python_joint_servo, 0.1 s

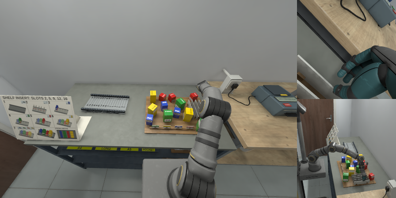R joints 25 50 4 66 -45 58 92, 547 -298 76, 0 1 -100, -3 -100 -1, 13, tips 13 27 104, 20 52 105, 5 52 105. Torso joints 558. Base. Head 0 46. Camera 21 158 682, 70 0 -72, 0 -100 0
arm.servo_j([0.429, 0.873, 0.075, 1.158, -0.792, 1.017, 1.612])
arm.gripper.move(0.013)
arm.move_thumb(0.013, 0.027, 0.104)
arm.move_index(0.020, 0.052, 0.105)
arm.move_middle(0.005, 0.052, 0.105)
torso.move(0.558)
base.move(0.000, 0.000, 0.000)
head.move(0.000, 0.801)

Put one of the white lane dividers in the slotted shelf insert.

arm.servo_j([0.413, 0.884, 0.064, 1.178, -0.807, 0.995, 1.640])
arm.gripper.move(0.012)
